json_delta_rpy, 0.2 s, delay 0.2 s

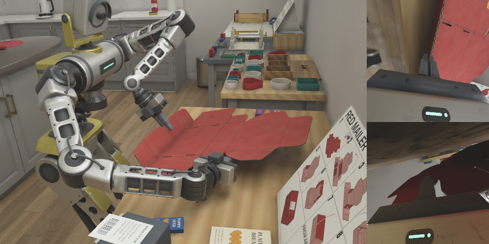R 559 -185 56, 31 94 -14, -95 31 0, 0. L 303 29 44, 59 5 -81, 80 -14 58, 2. Base. Camera 678 -1076 570, -25 88 -40, 97 25 -5

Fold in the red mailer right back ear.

{"right": {"position": {"x": -0.2, "y": -0.2, "z": 0.4}}, "left": {"grip": 0.37}}
